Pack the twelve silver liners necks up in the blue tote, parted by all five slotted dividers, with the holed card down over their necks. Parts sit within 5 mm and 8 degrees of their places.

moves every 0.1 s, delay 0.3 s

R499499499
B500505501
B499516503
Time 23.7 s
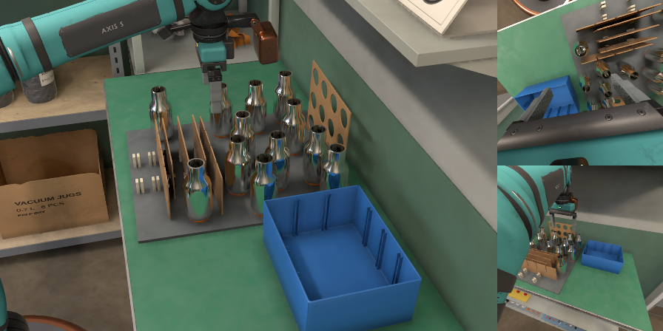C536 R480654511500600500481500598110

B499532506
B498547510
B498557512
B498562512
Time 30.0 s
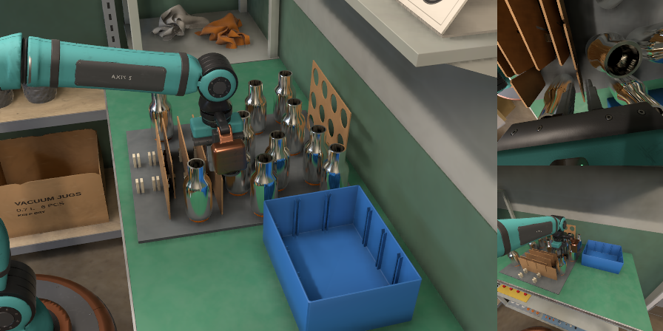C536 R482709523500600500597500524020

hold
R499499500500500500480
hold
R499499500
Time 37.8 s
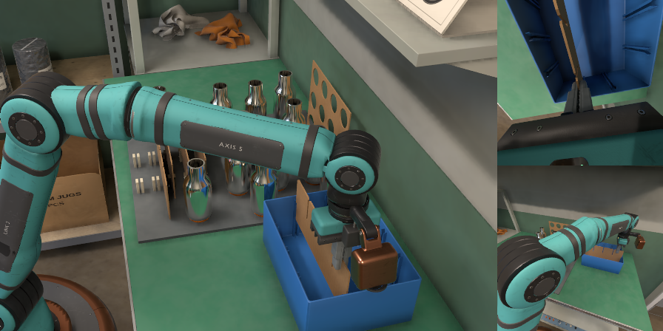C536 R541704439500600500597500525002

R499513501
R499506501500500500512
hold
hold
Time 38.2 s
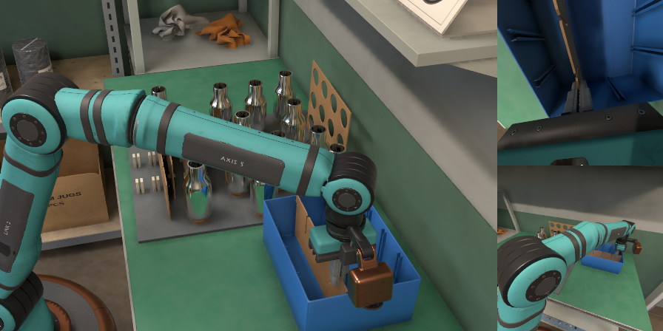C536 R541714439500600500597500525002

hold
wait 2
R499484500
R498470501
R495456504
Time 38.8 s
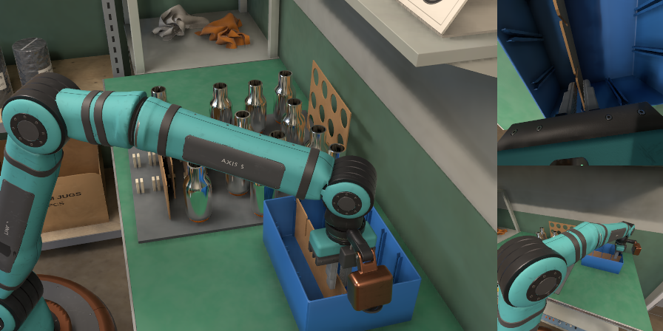C536 R541715439500600500597500525014

R490451509500500499506
R479453518
R468456527
R453462540500501500500
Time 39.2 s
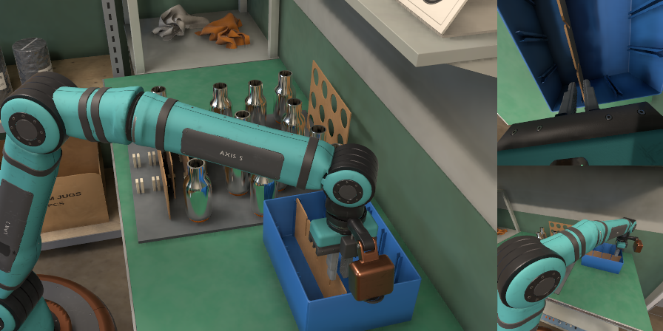C536 R540707439500600500597500525014

R441466550
R432473558
R428480562
R426486564
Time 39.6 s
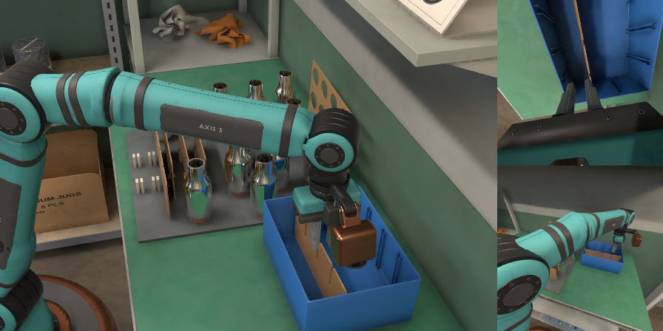C536 R531695447500600500597500525020

R425491565
R424495565
R424498565500501500500
R424502565
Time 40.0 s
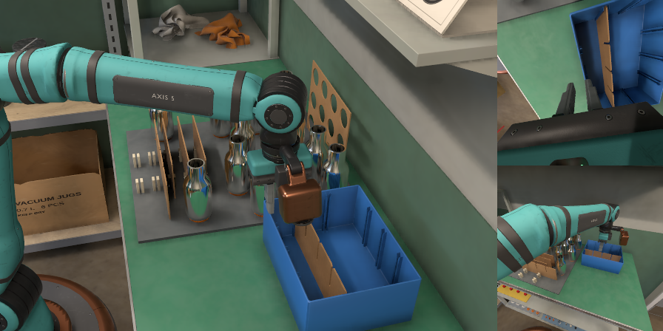C536 R510689466500600500597500524020

R424504565
R424506565
R424507564
R425510563501501501500
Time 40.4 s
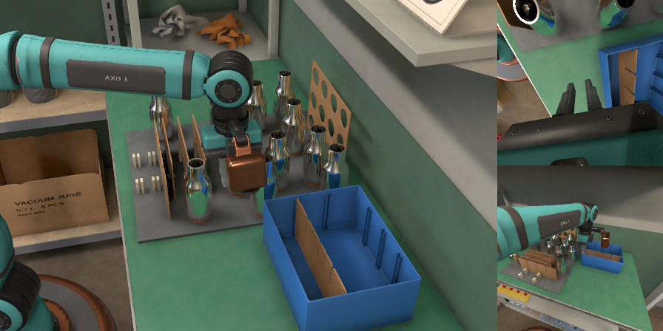C536 R488688485501600499597499524020

R429511560
R440511551
R453510540
R470507525
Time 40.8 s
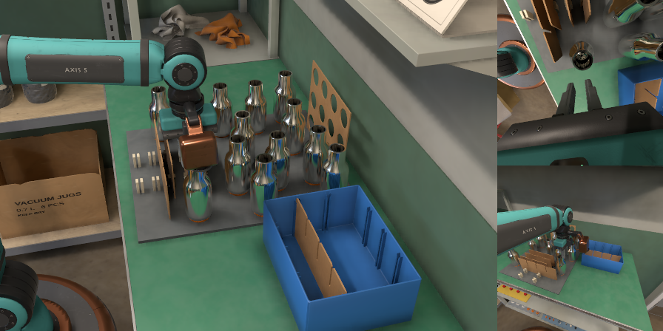C536 R466691504501600499597499523020

hold
hold
hold
hold
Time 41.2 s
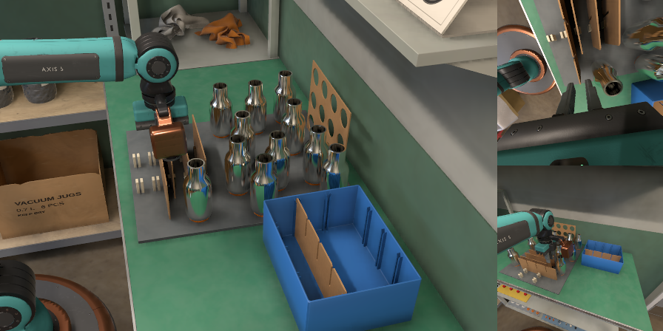C536 R452694516500600499597500522020

hold
hold
hold
hold
R499500499
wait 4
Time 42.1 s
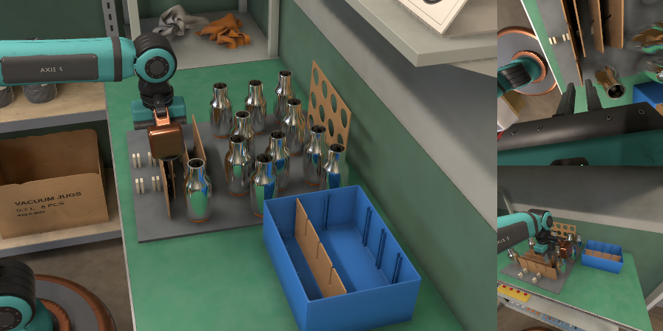C536 R451694517500600500597500522020

hold
R498512502
R498526503
R497541504
R497548504
R497545503
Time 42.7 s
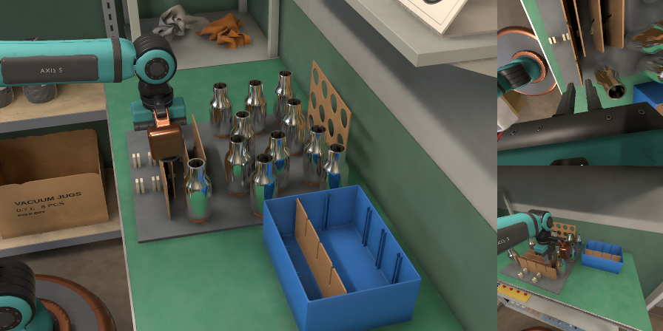C536 R451696517500600500597500522020

R498536502
R499522501
hold
hold
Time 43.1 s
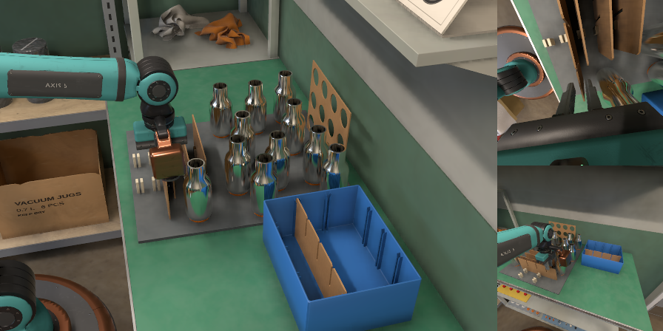C536 R451709518500600500597500523020

hold
hold
R499499499500500500480
hold
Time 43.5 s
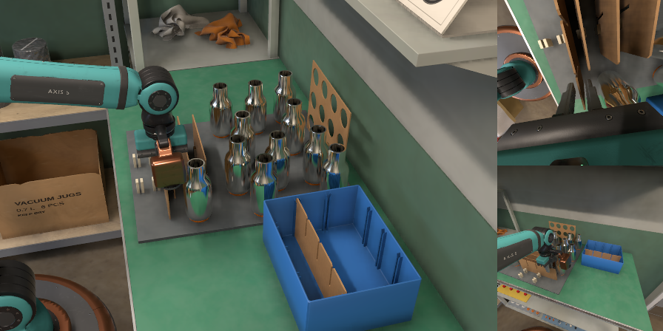C536 R451713518500600500597500522020

hold
R499499500
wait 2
R499485500
R499469500
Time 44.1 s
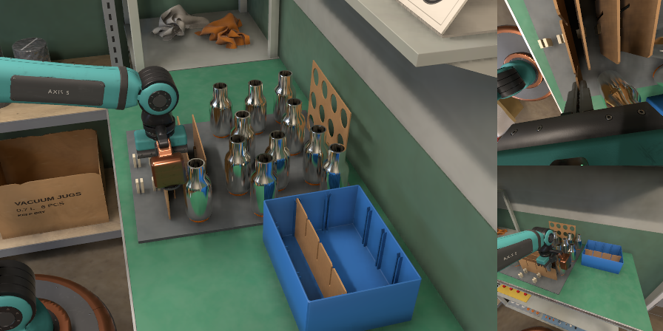C536 R451713518500600500597500522002

R499447500
R499432500
R499422500
R499418499
R499420499
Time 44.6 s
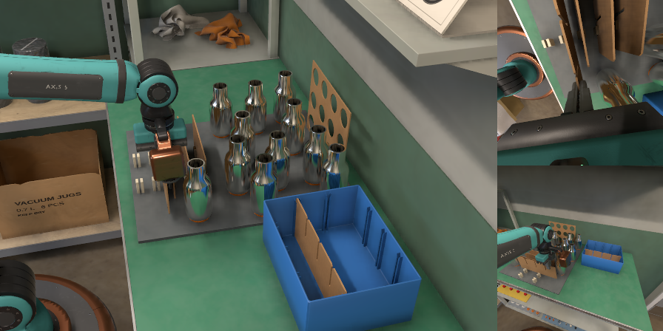C536 R451707518500600500597500522002

R500426498
R505435495
R513444490
R528451480
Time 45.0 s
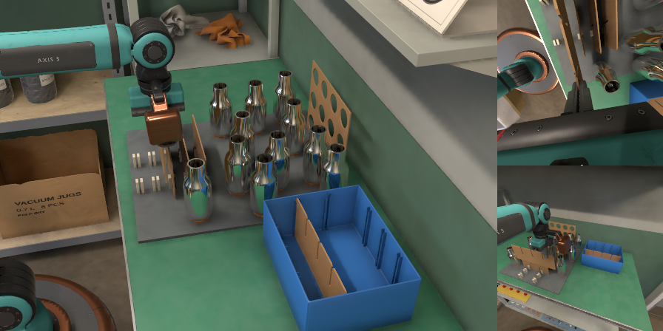C536 R451684518500600500597500522002

R542458470501500500500
R557467459
R567476451501499500500
R574488446
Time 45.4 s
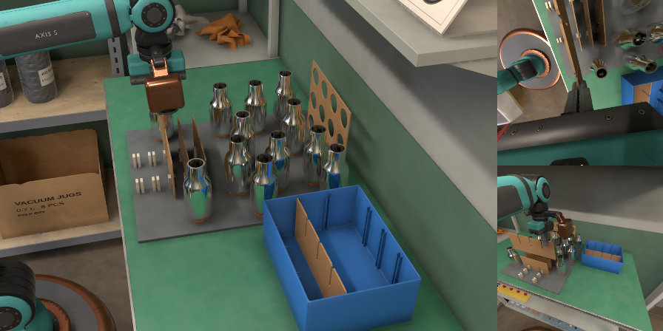C536 R454666516500600500597500523002

R577497444
R578506443500499500500
R578511443
R578515443501499500500
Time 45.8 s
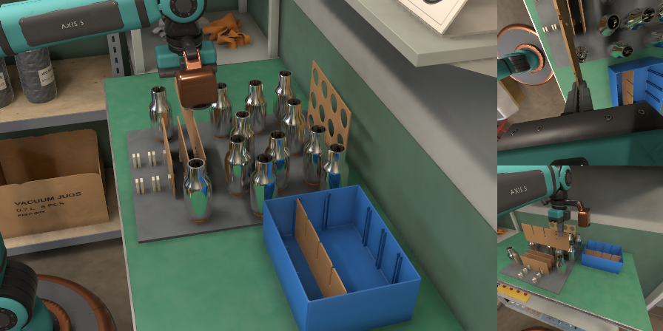C536 R472657504500600502597500523002

R577517444
R577518444
R577518444
R577519444500499499500
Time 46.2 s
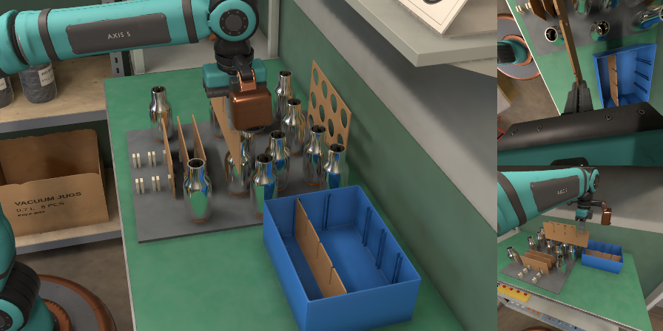C536 R495659487499600502597500524002

R577521445
R576525446
R575529448
R573533450
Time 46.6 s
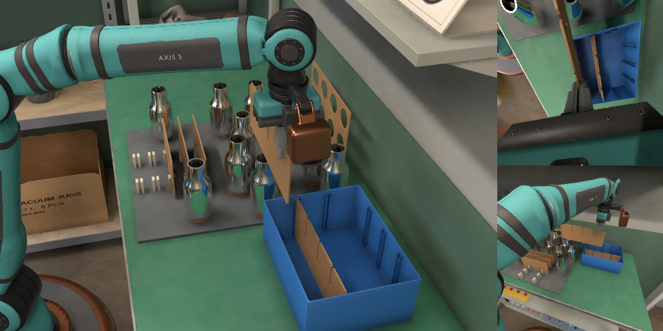C536 R518664470499600503597500525002

R569536454
R557533462
R544527472
R526516483
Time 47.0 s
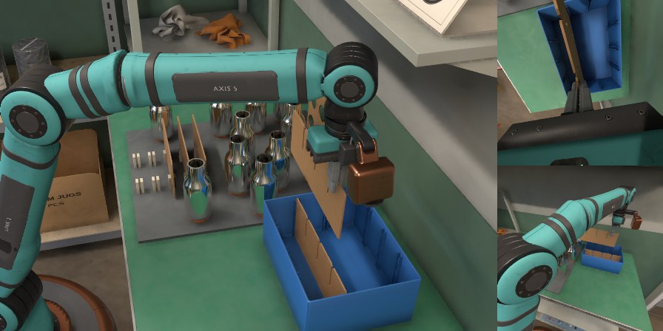C536 R541672454499600503597500525002

hold
R504502497
hold
hold
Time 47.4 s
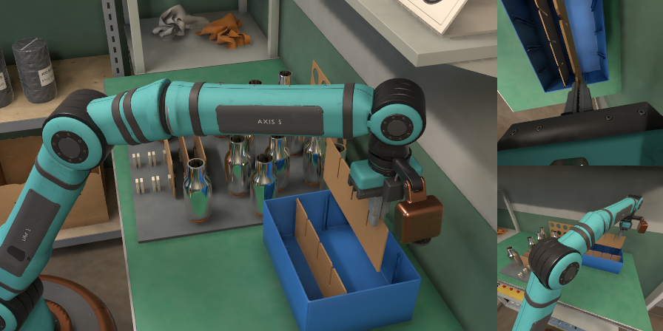C536 R557682444499600503597500525002

hold
hold
hold
R499498502
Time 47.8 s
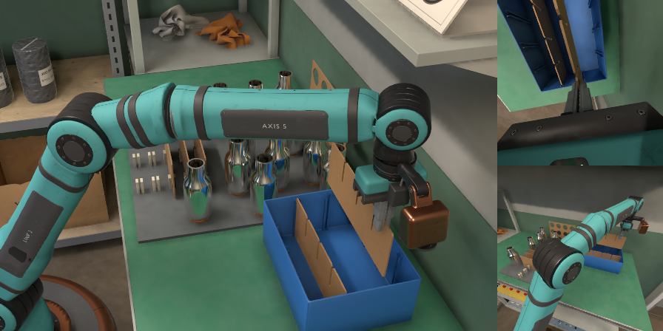C536 R558682443500600503597500525002

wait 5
R498501501
R498505501
R498510500
R499514500
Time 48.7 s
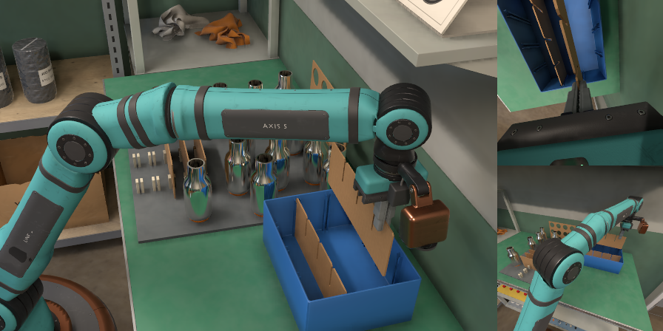C536 R558682444499600503597500525002

R499514498
R500513497
R499511498499500500500
R499509500
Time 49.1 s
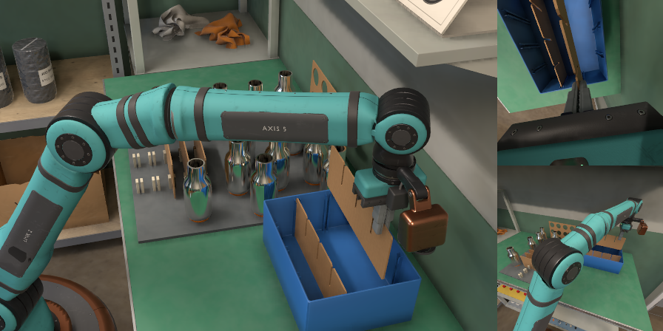C536 R558685443499600503597500525002

R499511502497500499500
R498513504
R498511503
R498506502
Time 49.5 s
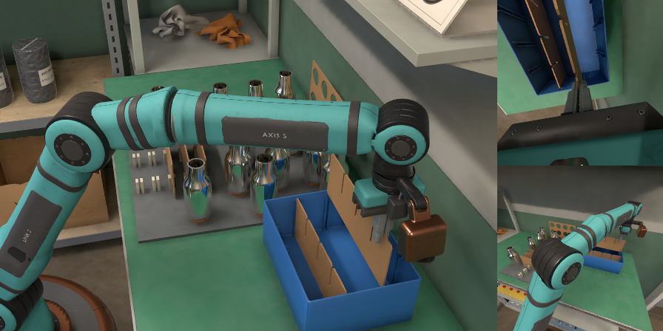C536 R558689443499600503597500525002

hold
hold
hold
R499510501
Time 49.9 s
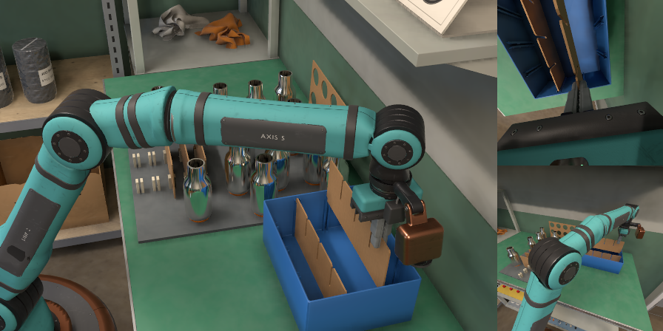C536 R558693443500600501597500525002

R499522501
R499537501
R499545501
R498544501
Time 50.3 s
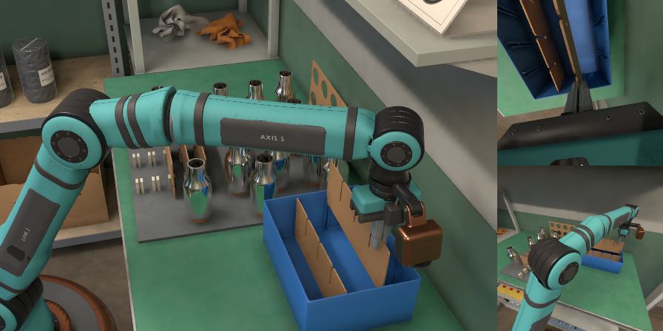C536 R558694443500600501597500525002

R498539501
R498529501
R499521501
R499513501
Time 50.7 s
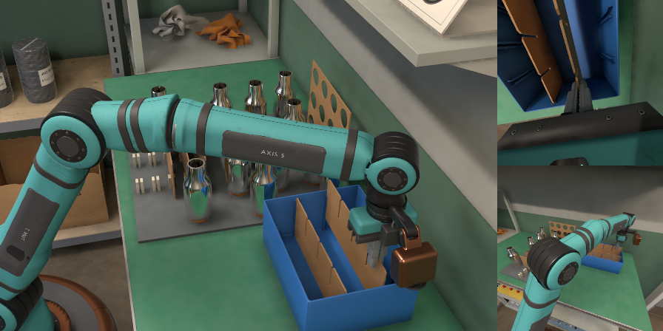C536 R558707443500600501597500525002

R499506501499500500512
hold
hold
hold
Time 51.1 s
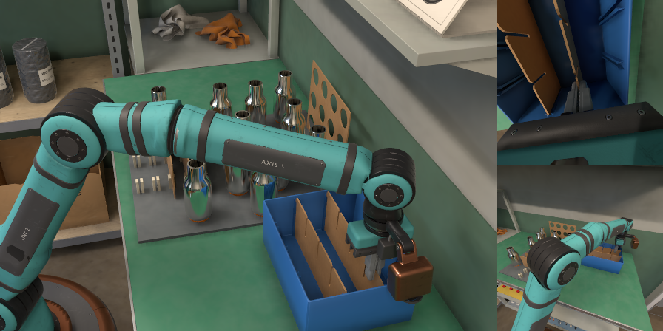C536 R558714443500600500597500525002

R499499500
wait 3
R499485501
R498472501
R496459504
R493454508500500500506
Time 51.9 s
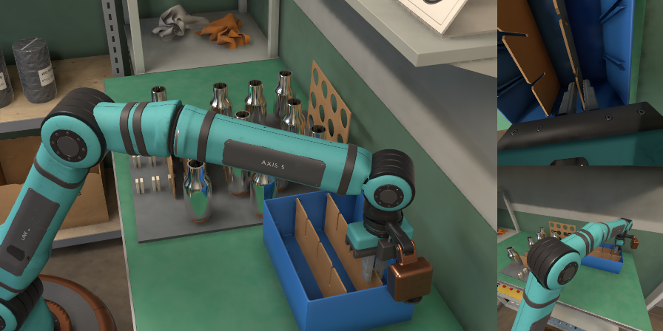C536 R558715443500600500597500525014

R487455516
R479458526
R468462540500501500500
R458466553
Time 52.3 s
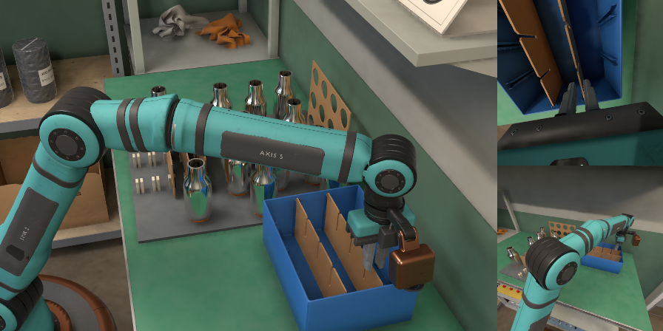C536 R557706444500600500597500525020

R450473562
R446479568
R444484570
R443488572
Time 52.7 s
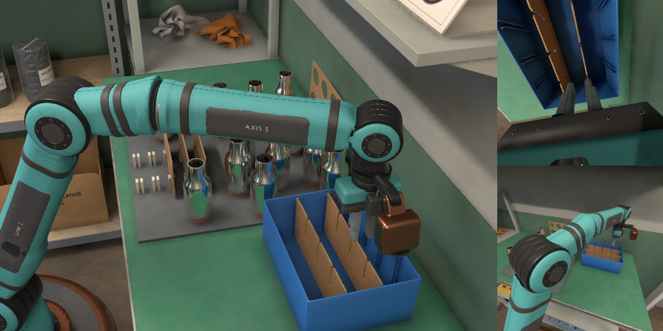C536 R550694454500600500597500525020

R442491572501501500500
R442494573
R442496573
R442497573
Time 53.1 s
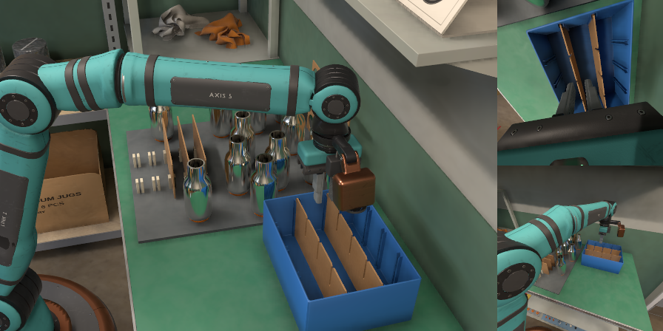C536 R534689474500600499597500524020

R442499573
R442500572
R442502572
R442503573
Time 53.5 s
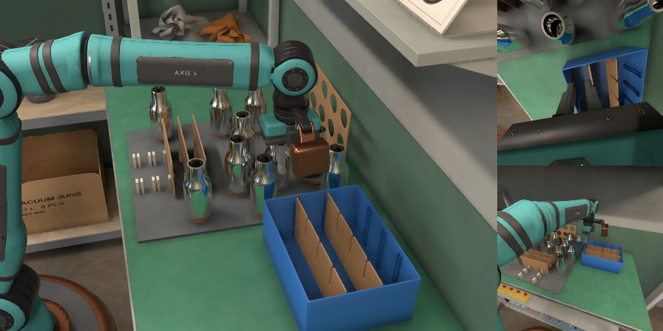C536 R518688496500600500597500524020

R442504573500501500500
R442504573
R442505572
R443506572501501501500
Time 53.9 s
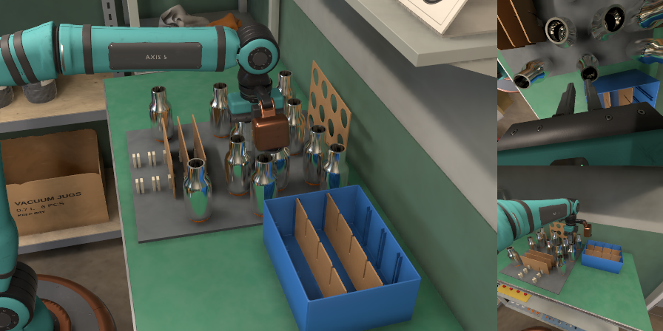C536 R501688517500600500597500524020

R444508570
R447510567
R455510556
R465509543
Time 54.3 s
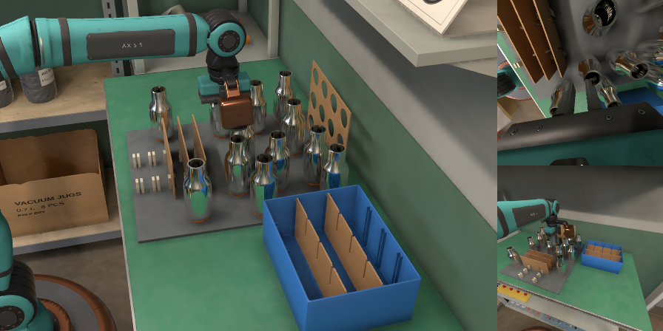C536 R484690539501600499597499522020

R478506527
hold
hold
hold
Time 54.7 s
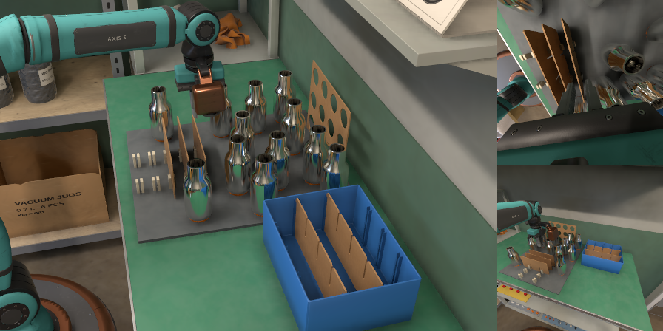C536 R470693557500600499598500522020

hold
hold
hold
hold
R500499498
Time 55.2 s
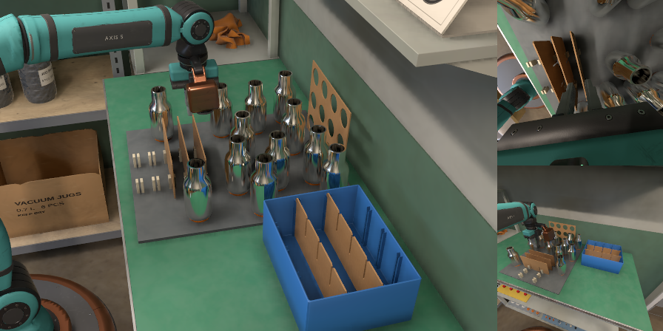C536 R467694561500600500598500522020

hold
hold
hold
R499499499
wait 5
R499512499
R499526500
R499542500
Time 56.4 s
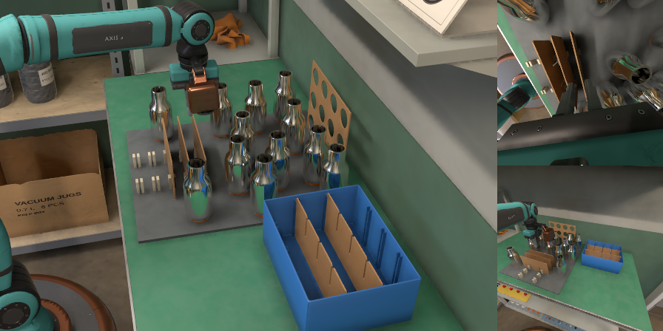C536 R467694561500600500598500522020

R499549500
R499545499
R499535499
R499521499
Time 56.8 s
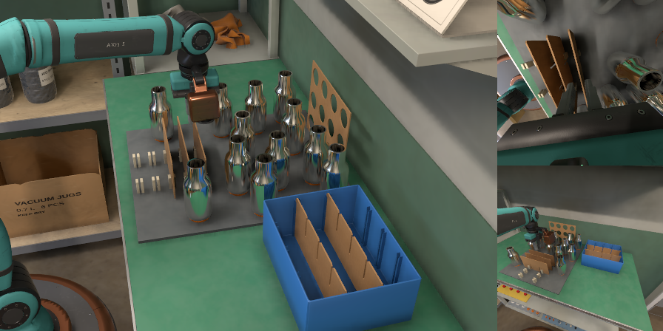C536 R467702561500600500598500522020

hold
hold
hold
R500500499500500500480
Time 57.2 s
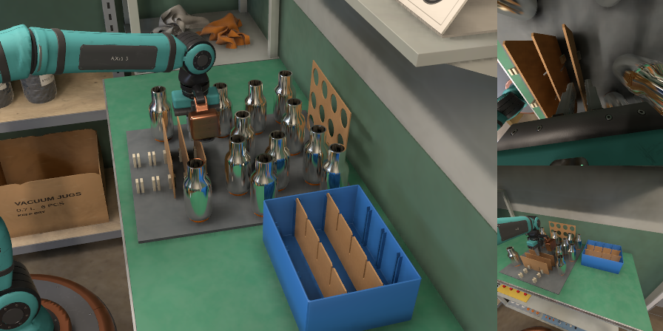C536 R467713561500600500598500522020

hold
hold
hold
R499499500
